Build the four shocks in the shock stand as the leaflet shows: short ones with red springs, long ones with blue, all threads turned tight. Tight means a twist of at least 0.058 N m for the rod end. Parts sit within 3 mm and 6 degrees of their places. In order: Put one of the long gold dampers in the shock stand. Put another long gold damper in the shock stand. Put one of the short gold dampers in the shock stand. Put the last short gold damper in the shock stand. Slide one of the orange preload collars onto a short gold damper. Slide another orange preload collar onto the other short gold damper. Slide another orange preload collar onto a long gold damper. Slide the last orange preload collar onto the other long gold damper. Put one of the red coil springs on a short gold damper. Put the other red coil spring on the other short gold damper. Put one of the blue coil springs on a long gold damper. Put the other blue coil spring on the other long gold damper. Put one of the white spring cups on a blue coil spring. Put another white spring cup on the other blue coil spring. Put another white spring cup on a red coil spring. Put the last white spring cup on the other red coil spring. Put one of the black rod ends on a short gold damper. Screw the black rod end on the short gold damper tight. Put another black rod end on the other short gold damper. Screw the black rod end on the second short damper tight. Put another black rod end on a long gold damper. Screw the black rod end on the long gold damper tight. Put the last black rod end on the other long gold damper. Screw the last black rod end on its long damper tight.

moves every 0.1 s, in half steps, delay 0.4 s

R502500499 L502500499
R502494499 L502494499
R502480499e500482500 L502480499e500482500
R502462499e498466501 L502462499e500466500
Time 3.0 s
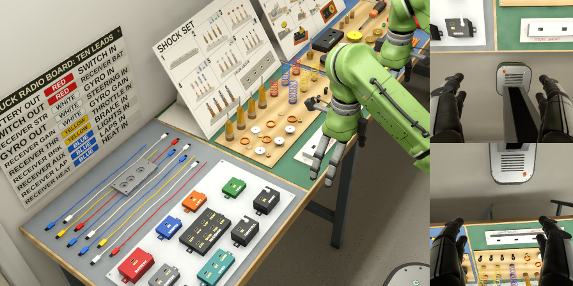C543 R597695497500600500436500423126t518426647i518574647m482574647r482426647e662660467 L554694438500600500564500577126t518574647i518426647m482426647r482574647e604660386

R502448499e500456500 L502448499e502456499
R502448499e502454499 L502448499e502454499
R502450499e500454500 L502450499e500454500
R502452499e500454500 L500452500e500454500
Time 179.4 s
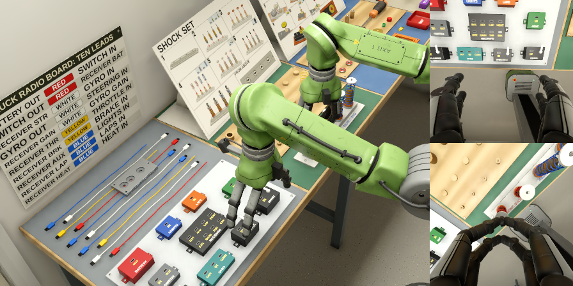C543 R547699473500600499600500491001t518493646i518510646m482504645r482494645e622649456 L508689405500600500561500579126t518574647i518426647m482426647r482574647e577649378

R493498516500624500500
R497498518500622500500
R501498518500622500500
R506498517500622500500
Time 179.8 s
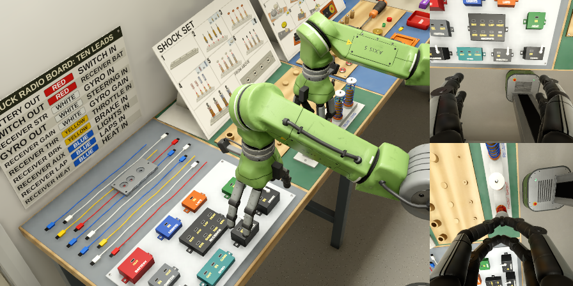C543 R544699475500600499557499418001t518493646i518510646m482504645r482494645e618651457 L508689405500600500561500579126t518574647i518426647m482426647r482574647e577649378

R509498518500624500500
R512500516500624500500
R516498514500624500500
R520498509500622500500
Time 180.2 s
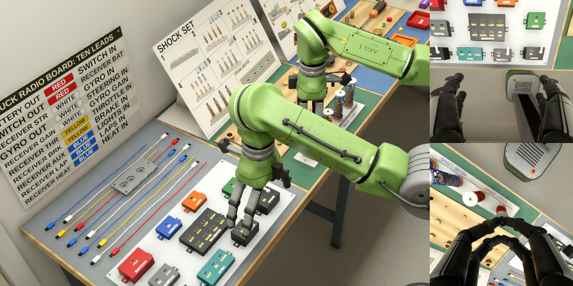C543 R544699478500600500474500403001t518493646i518510646m482504645r482494645e617653459 L508689405500600500561500579126t518574647i518426647m482426647r482574647e578649378

R520498506500622500500
R521500504500622500500
R521498499500624500500
R520498495499624498500
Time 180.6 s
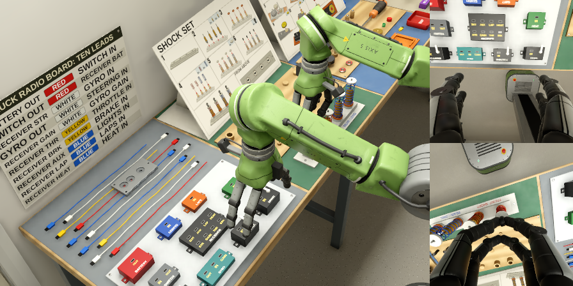C543 R546699481500600500409500458001t518493646i518510646m482504645r482494645e618656460 L508689405500600500561500579126t518574647i518426647m482426647r482574647e577649378

R520498490500622500500
R516498488500620500500
R513500487500608500500
R509498488500588500500
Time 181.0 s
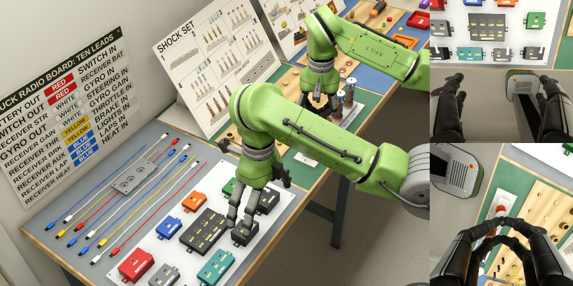C543 R550699481500600500410500543001t518493646i518510646m482504645r482494645e621659460 L508689405500600500561500579126t518574647i518426647m482426647r482574647e577649378

R506498491500554500500
hold
hold
hold
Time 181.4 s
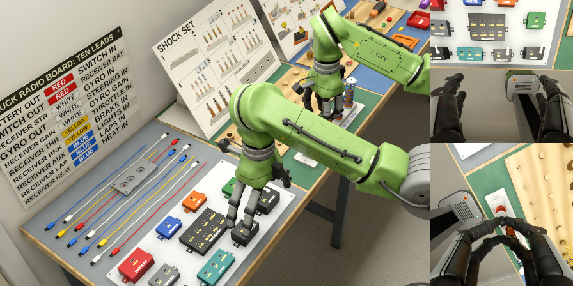C543 R552699479500600500464500593001t518493646i518510646m482504645r482494645e622662458 L508689405500600500561500579126t518574647i518426647m482426647r482574647e577649378

Rt500510495i500483492m500484492r500515492
Rt500499500i500499500m500499500r500501500
Ri500501500m500501500r500499500
R503498501500494500500t500499500i500502500m500501500r500499500
R500498504500464500500t500499499i500502499m500502499r500499499
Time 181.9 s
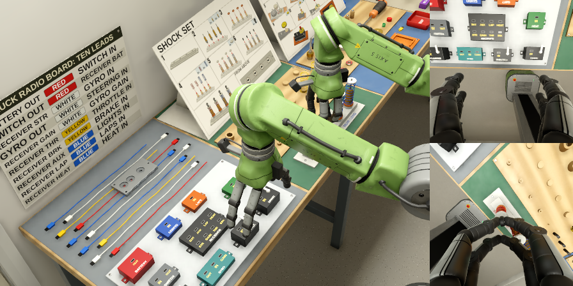C543 R552699479500600500472500596002t518493646i518510646m482504645r482494646e622662458 L508689405500600500561500579126t518574647i518426647m482426647r482574647e577649378

R497498511500430500500t500498499i500502499m500502499r500498499
R494498513498402501500t500492500i500508500m500511500r500491500
R491500512498386501500t500492501i500507501m500511501
R487500510500378500500i500504501
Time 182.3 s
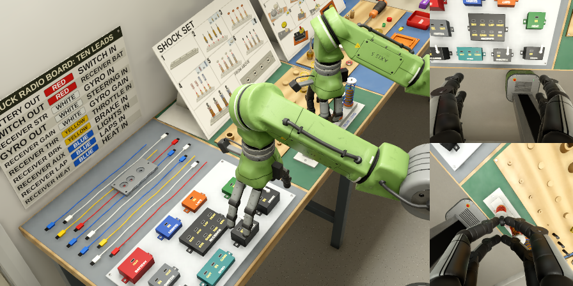C543 R552699479500600500463500593007t518490646i518513646m482506646r482491646e622662458 L508689405500600500561500579126t518574647i518426647m482426647r482574647e577649378

R486498508501378502500r500496500
R485498502501378502500m500502500r500498500
R486498499501378502500r500499501
R485498495500376500500m500501500
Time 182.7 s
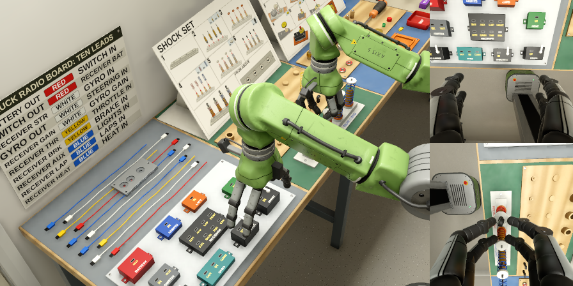C543 R550699481500600500409500542021t518482647i518519647m482516646r482483646e620659460 L508689405500600500561500579126t518574647i518426647m482426647r482574647e577649378

R486498492500376500500
R488498488500378500500
R491498485501378502500
R496498482501378502500
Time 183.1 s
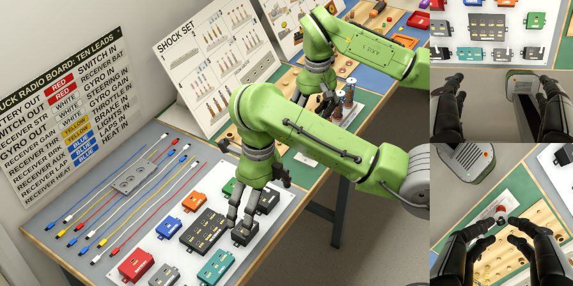C543 R546699481500600500409500458021t518482647i518519647m482518646r482481647e618656460 L508689405500600500561500579126t518574647i518426647m482426647r482574647e577649378

R500498481500378500500
R503498482500376500500
R507498481500376500500
R510500482500376500500
